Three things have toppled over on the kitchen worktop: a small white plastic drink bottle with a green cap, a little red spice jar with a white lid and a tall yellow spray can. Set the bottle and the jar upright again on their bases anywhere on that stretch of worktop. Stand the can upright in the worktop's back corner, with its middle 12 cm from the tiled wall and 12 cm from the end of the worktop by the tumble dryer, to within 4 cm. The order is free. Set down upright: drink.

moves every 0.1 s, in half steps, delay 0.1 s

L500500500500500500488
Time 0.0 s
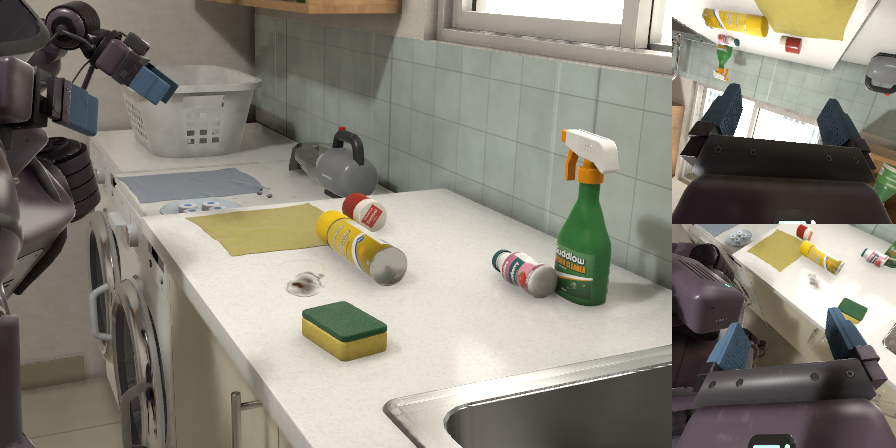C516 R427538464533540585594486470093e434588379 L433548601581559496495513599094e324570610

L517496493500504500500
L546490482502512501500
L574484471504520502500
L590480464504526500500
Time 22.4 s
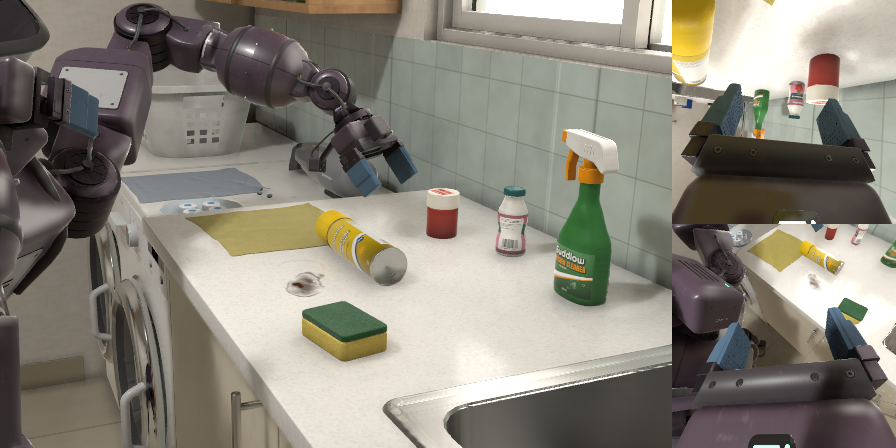C516 R427538465533540585594486470093e434588379 L522581587549577459567496574093e418528629

L448500445513536514500e503506504
L450500446513536514500
L450498449511536513500
L453498452511534513500
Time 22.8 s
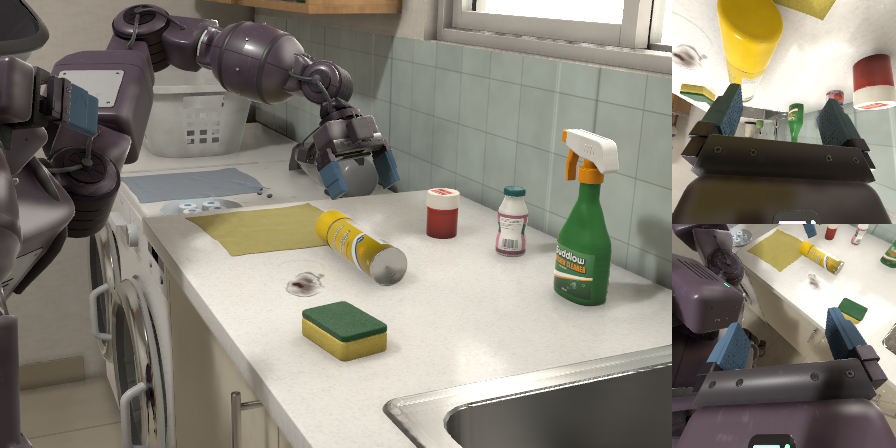C516 R427538465533540585594485470093e434588379 L511581576531585457584497554093e419528629

L461498459510528512500
L470500468507522508500
L483500482504512505500
L493498492
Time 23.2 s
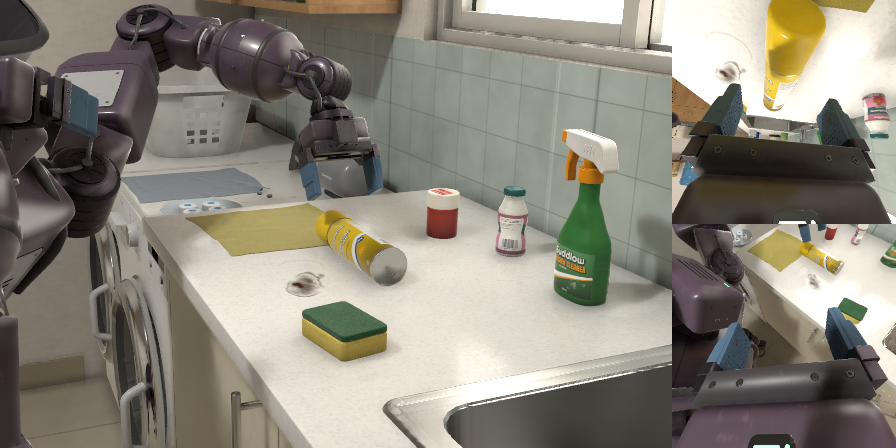C516 R427538465533540585594486470093e434589379 L505581569519589458592499540093e421528629

hold
hold
L507528488499500502500
L516554474
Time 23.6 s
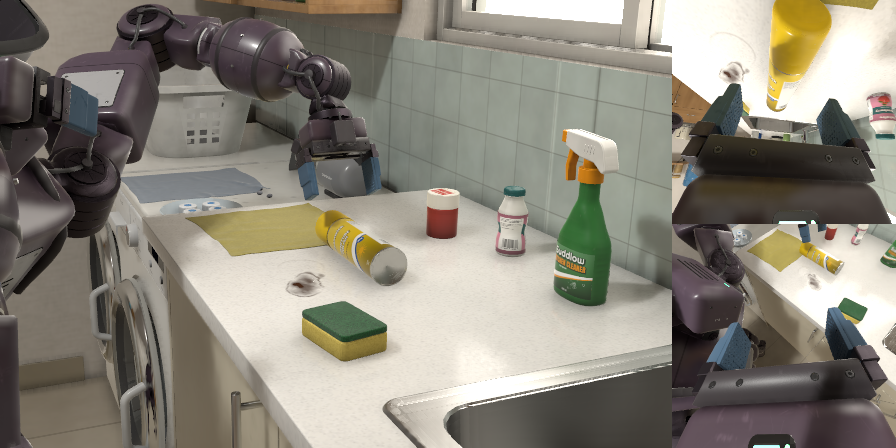C516 R427537464533540585594485470093e434588379 L505582568519589458592500540093e422528628

L520570467
L517566468
L511554474
L508542481
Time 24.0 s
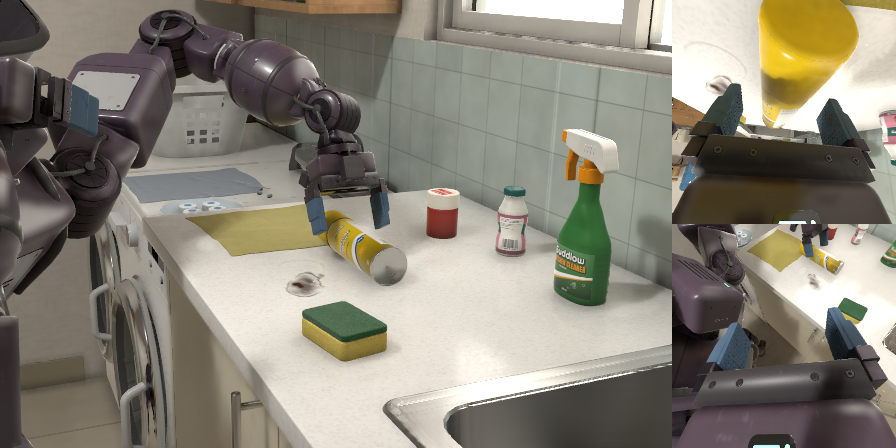C516 R427538465533540585594485470093e434588379 L509596561518589458592500540093e432531628

L506524489
hold
L498500499
hold
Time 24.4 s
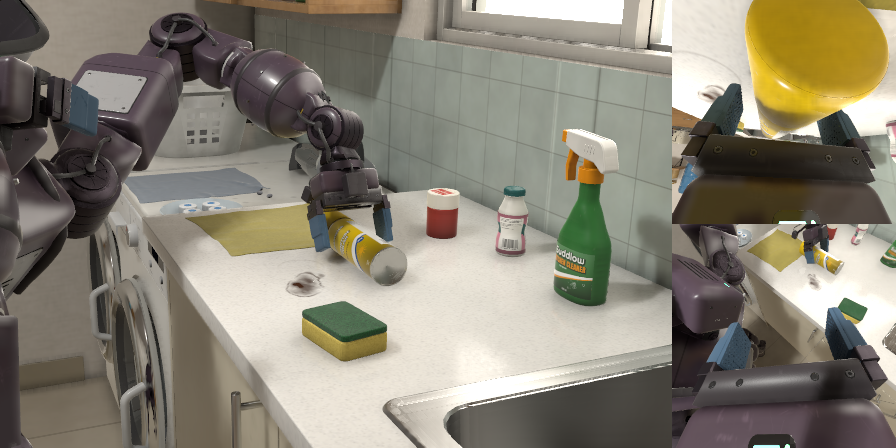C516 R427538465533540585594485470093e434588379 L509599560518589458592500540093e434531627

L500502500500500500460
L502500501500500500460
L500498500500500500460
hold
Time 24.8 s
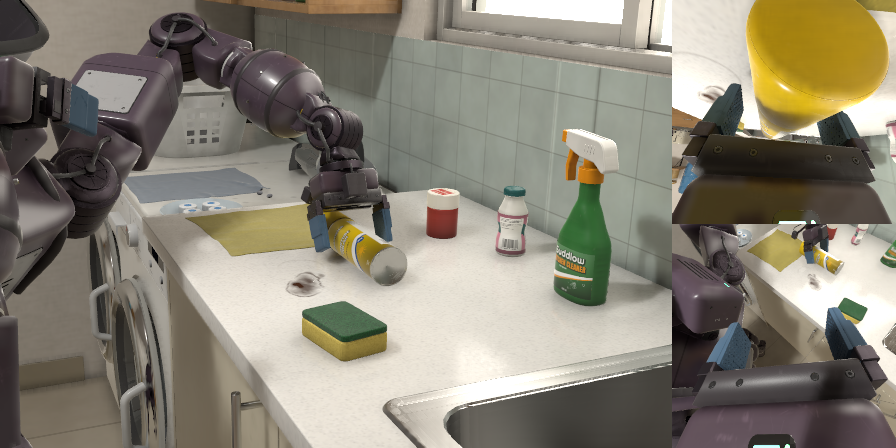C516 R427538465533540585594485470093e434588379 L509599560518589458592500540078e434531627

L500500500500500500460
L500500500500500500460
L500500500500500500490
L500500500500500500490
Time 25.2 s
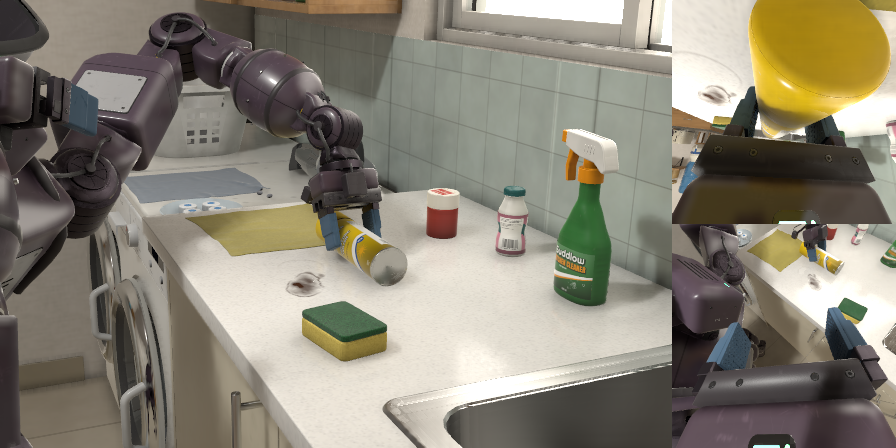C516 R427538465533540585594486470093e434588379 L509599560518589458592500540056e434531627

L500500500500500500490
hold
L502496501
L502470505507504499500
L505440512514510499500e493498501
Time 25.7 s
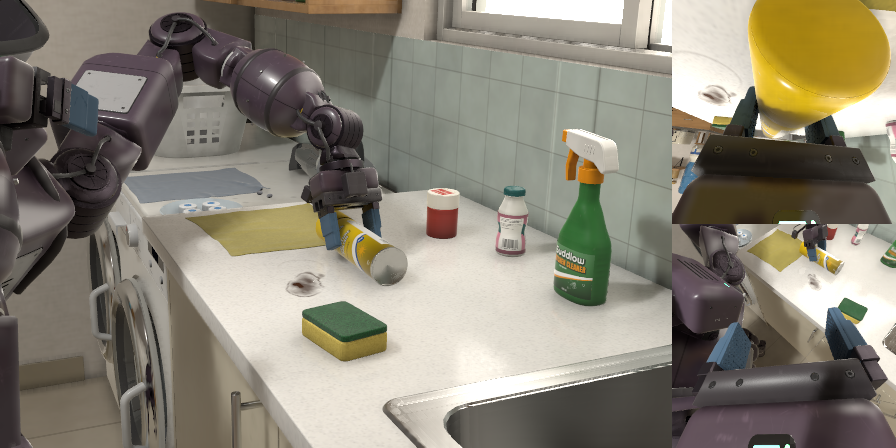C516 R428538465533540585594486470093e434589379 L509597560517590460592500539056e434531627

L510420528522514496500
L516416542530516495500
L522420552534518496500
L524424556535518494500
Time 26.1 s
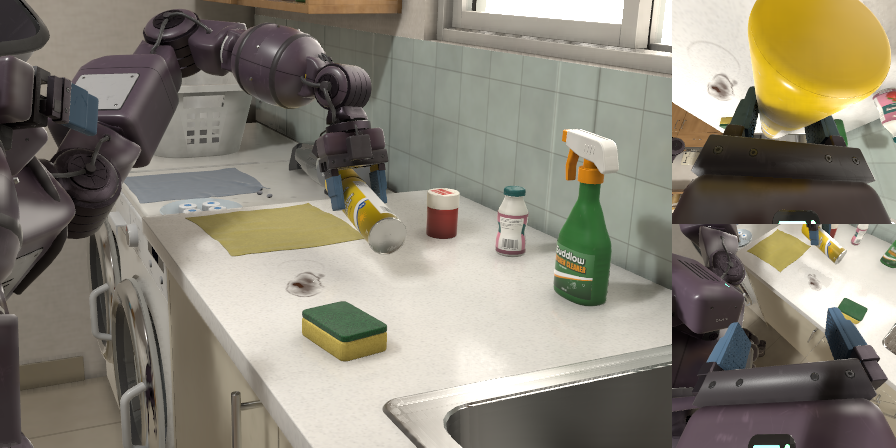C516 R427538465533540585594486470093e434588379 L512581568516596477596491527056e433529626

L524432561535518494500
L523438562535520494500
L525448563535520494500
L527456564535520494500
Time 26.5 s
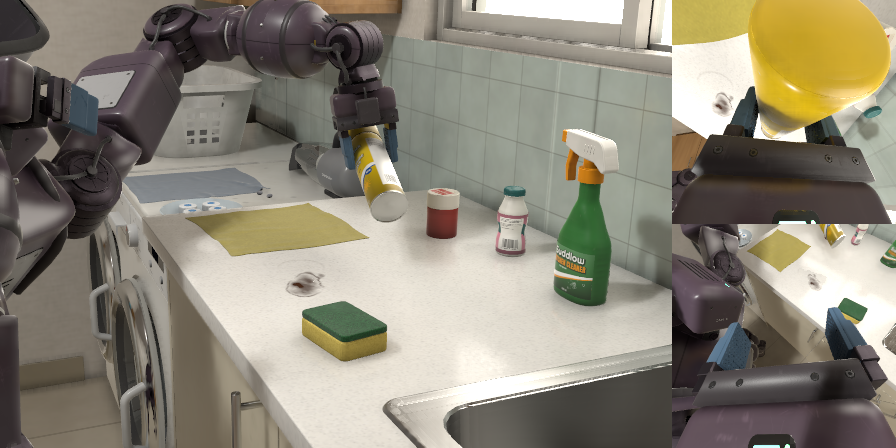C516 R427538465533540585594485470093e434588379 L517568581518598499598482511056e434527625

L529464565535518494500
L530468568535518494500e507496495
L530472568535518494500
L530474568537520495500
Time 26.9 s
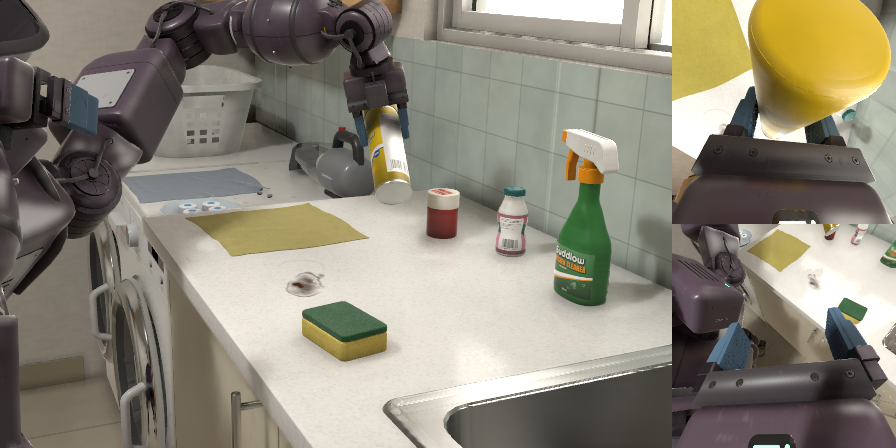C516 R427538465533540585594485470093e434588379 L523561595523595521597478493056e435526623

L528478567537520495500
L528480567535520494500
L528484567535518494500
L529486565535518494500
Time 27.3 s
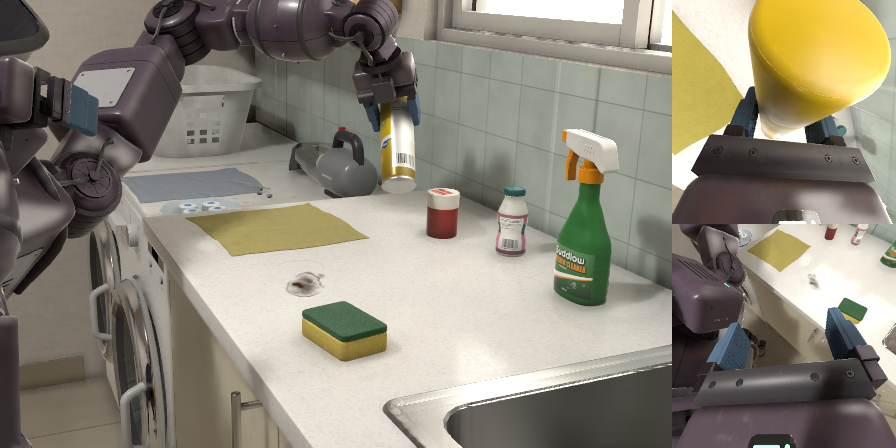C516 R427538465533540585594485470093e434588379 L528557608531586540594479474056e434524622

L527492564537520495500
L527496564537520495500
L527502564535520494500
L530510563535520494500e497500501
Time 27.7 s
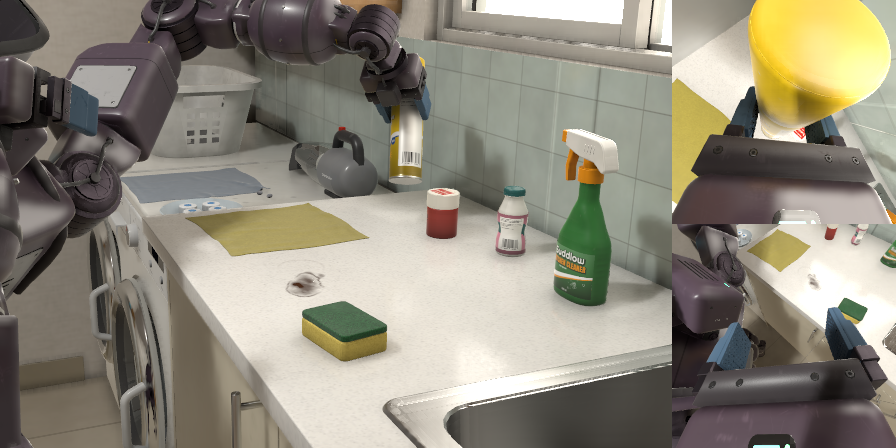C516 R427538465533540585594485470093e434588379 L534557621540572556589484457056e433521621

L530522563537520495500e499504502
L528534562536520496500
L525542559534518496500
L522546552530516495500
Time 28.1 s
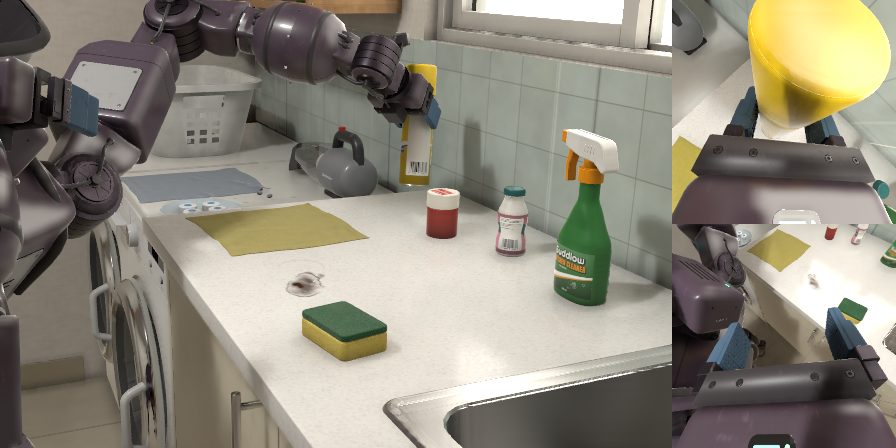C516 R427538465533540585594486470093e434588379 L540563634550555567582494443056e434522621

L514552537522514496500
L508550520517510498500
L502532508510506498500
L499512502
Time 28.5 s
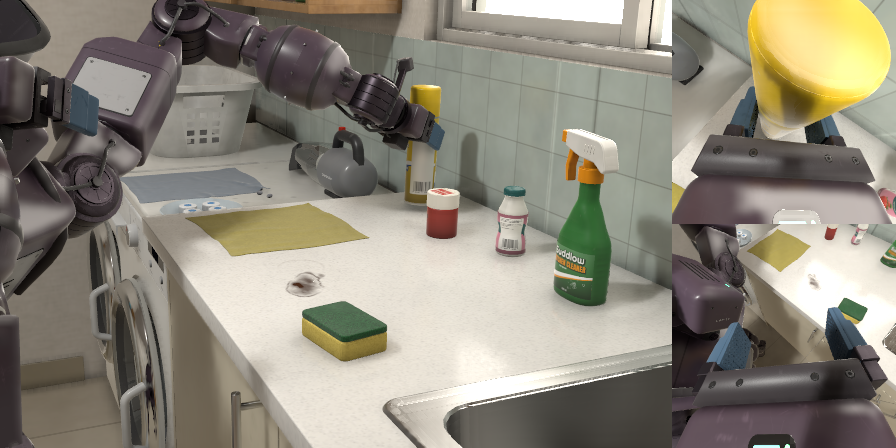C516 R428538465533540585594486470093e434588379 L543572640556545569578500437056e436523621

hold
hold
hold
L500504500
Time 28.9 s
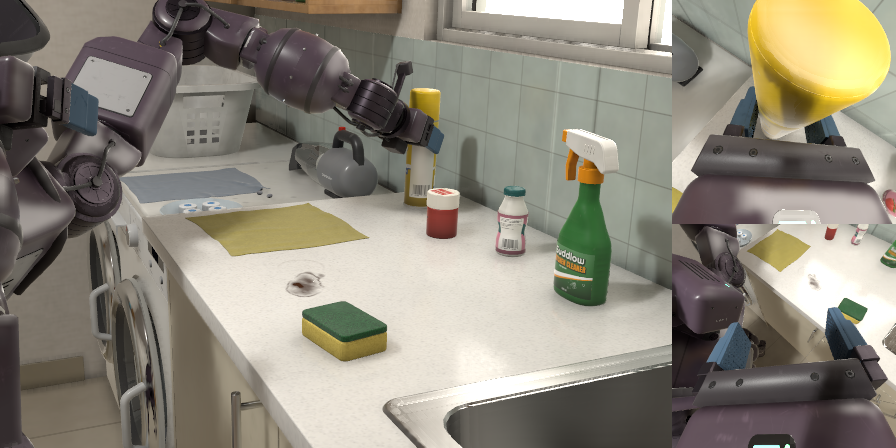C516 R427538465533540585594486470093e434588379 L543573640556546569577500437056e436523621

L500508500
L500510500
L500510500
L500498500
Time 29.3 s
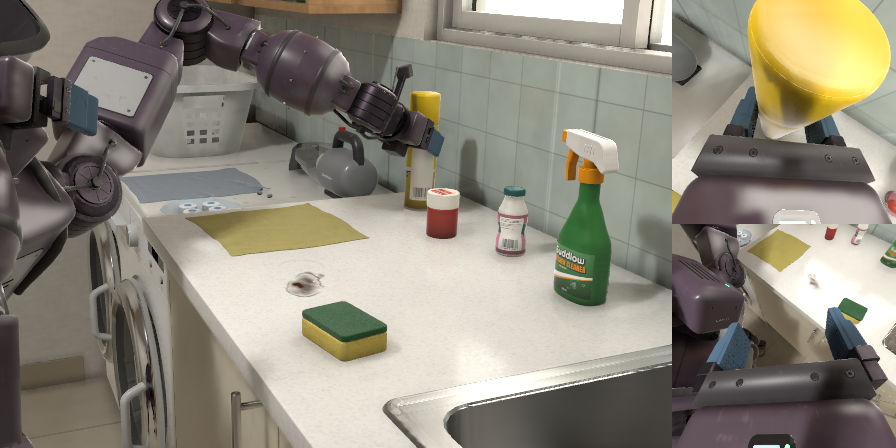C516 R427538464533540585594485470093e434588379 L542574640556545569577500437056e436524621

hold
hold
hold
hold
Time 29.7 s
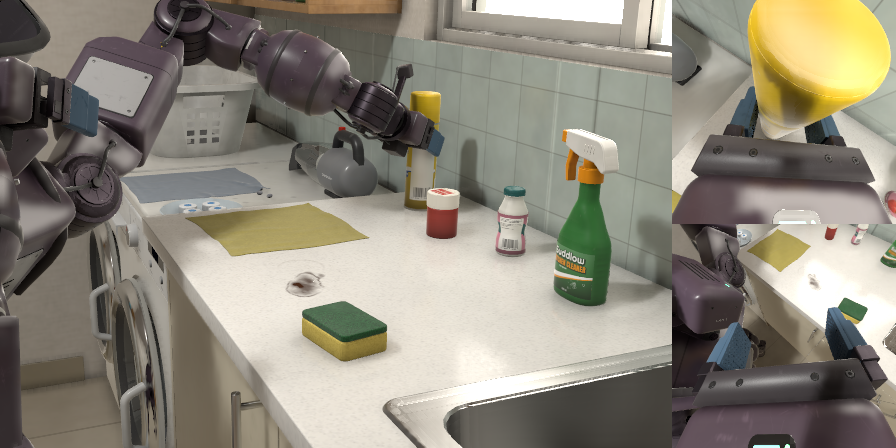C516 R427538465533540585594486470093e434588379 L543574640556546569577500437056e436524621

hold
L500500500500500500537
hold
hold
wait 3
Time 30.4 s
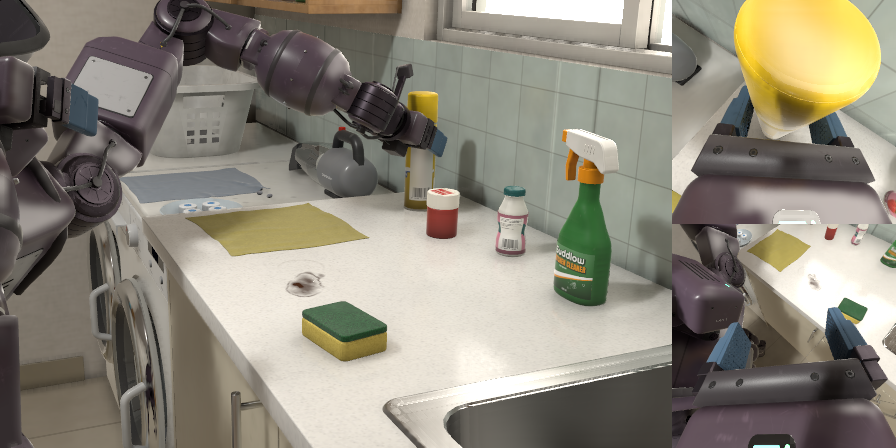C516 R427538464533540585594486470093e434588379 L543574640556546569577500437083e436524621

hold
hold
L496496495
L483482477
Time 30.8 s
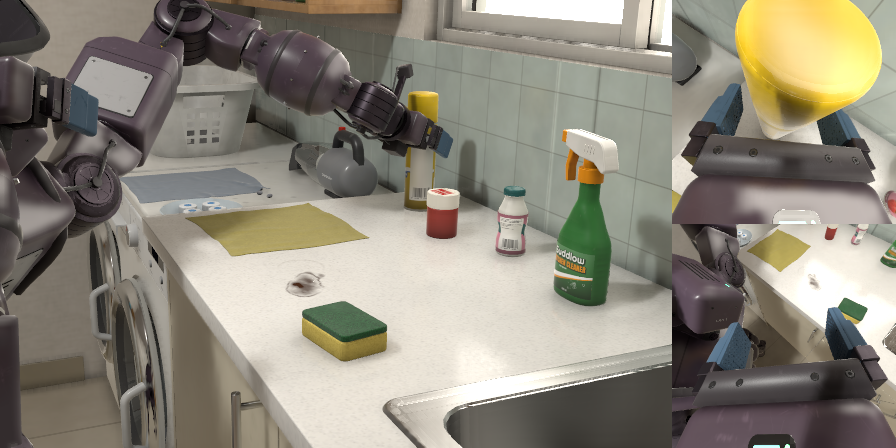C516 R427538465533540585594486470093e434588379 L542574639556546569577500437093e436523621

L466464457e469480495
L452446441e454492510
L448436436e452512526
L454422442e459530535
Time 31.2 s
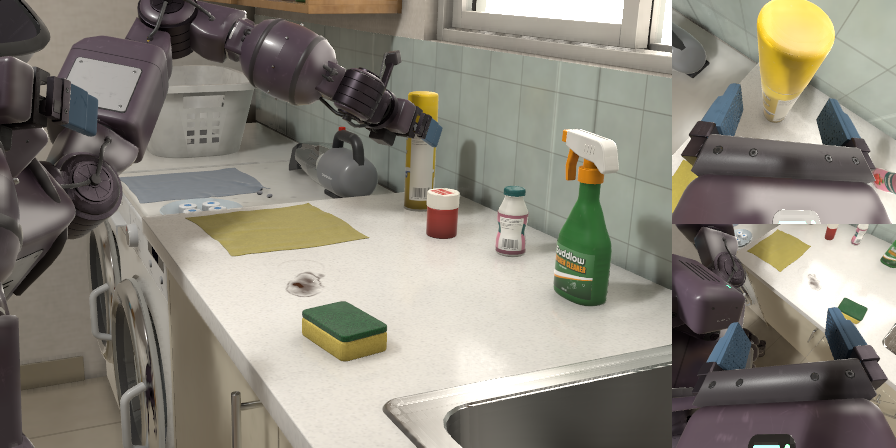C516 R427538464533540585594486470093e434588379 L534564629556545569577500437093e428522622

L459412449e474540536
L467410455e488544532
L472414463502500501500e499530520
L477428472e505522512
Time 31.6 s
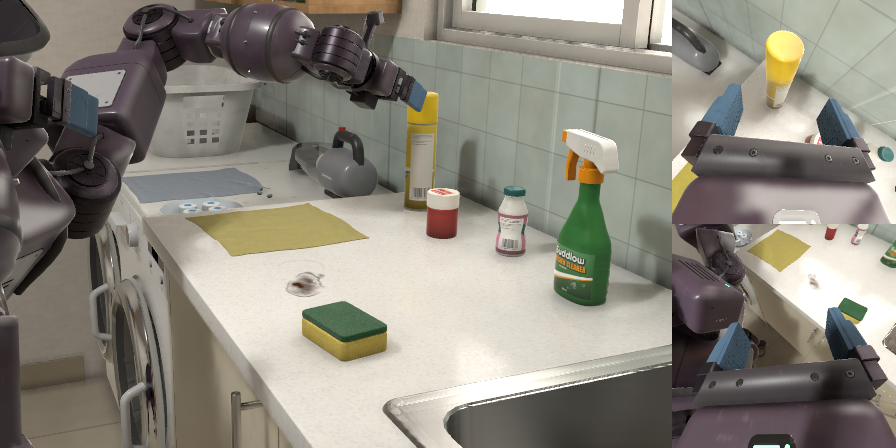C516 R427538465533540585594486470093e434589379 L526546619556546569577500437093e424529628

L483446477e510520510
L490470488e510516507
hold
hold
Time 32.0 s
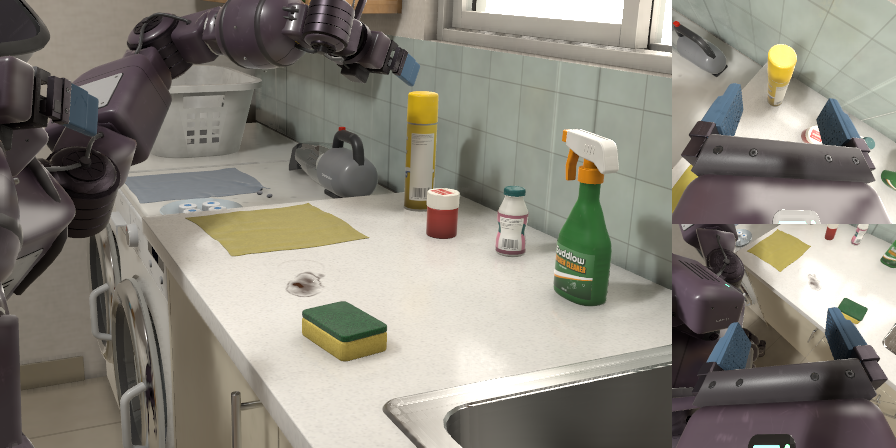C516 R427538465533540585594486470093e434588379 L524539616556546569578501437093e426532630

hold
hold
hold
hold
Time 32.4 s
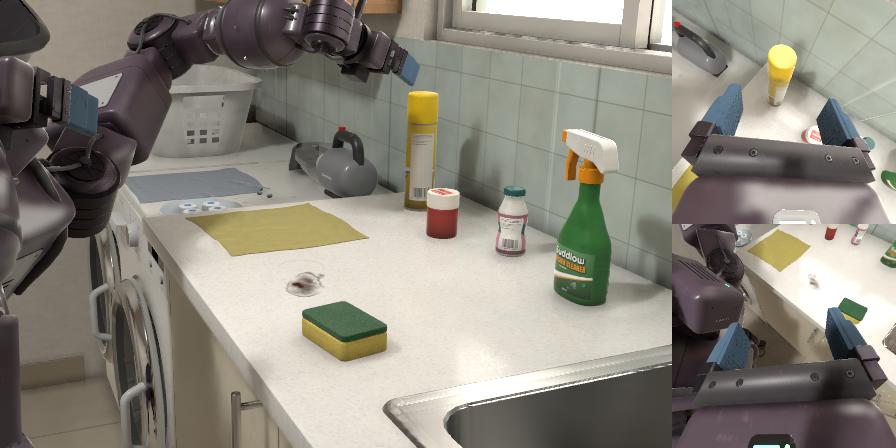C516 R427538465533540585594486470093e434588379 L524539616556546569578501437093e426532630

hold
hold
hold
hold
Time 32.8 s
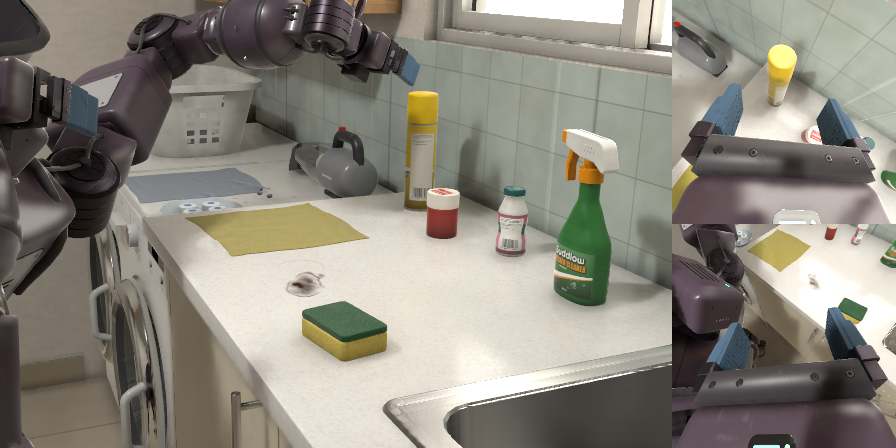C516 R427538465533540585594486470093e434588379 L524539616556546569578501437093e426532630

done
